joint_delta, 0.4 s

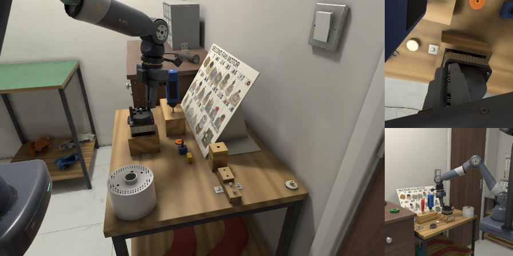R joints -34 43 69 2 76 4, 470 283 139, -13 -6 -99, 49 -87 -2, 8. Torso joints 476. Base. Camera 435 -463 468, 20 85 -50, 97 -23 -1

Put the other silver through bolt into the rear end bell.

R502501499500501498492 B500500500
